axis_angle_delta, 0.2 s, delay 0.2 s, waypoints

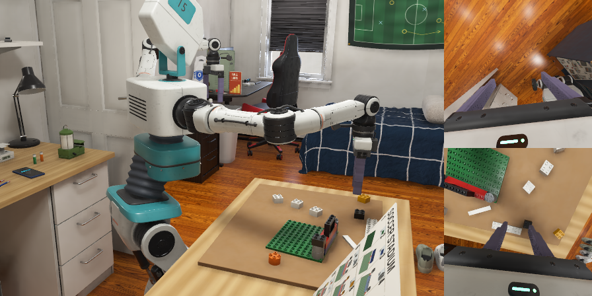R 431 -572 133, 0 0 -100, 73 69 0, 58. L 478 402 267, 0 0 -100, 0 -100 0, 128. Base. Camera -579 -1397 610, 51 82 -28, 85 -52 1

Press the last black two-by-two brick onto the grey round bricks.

right position: 0.0 0.1 0.0
left position: 0.0 0.0 0.0
base: 0.0 0.0 5.9
